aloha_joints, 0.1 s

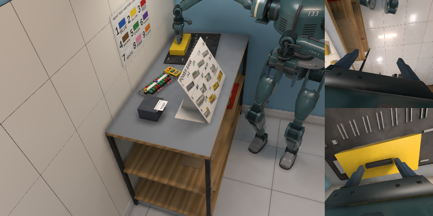R joints 42 107 -89 61 127 -60 8, 138 -762 77, 0 0 -100, 90 43 0, 88. L joints 86 26 -75 106 91 -104 79, 411 67 223, 0 0 -100, 0 100 0, 110. Torso joints 416. Base. Camera 1459 401 1044, -49 -55 -68, -66 74 -13
[1.508, 0.460, -1.307, 1.847, 1.581, -1.813, 1.381, 1.00, 0.740, 1.866, -1.545, 1.061, 2.216, -1.048, 0.146, 0.80, 0.416, 0.000, 0.000, 0.000]

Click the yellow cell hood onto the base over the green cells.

[1.508, 0.460, -1.307, 1.847, 1.581, -1.813, 1.381, 1.00, 0.743, 1.852, -1.566, 1.052, 2.225, -1.032, 0.141, 0.80, 0.416, 0.000, 0.000, 0.000]
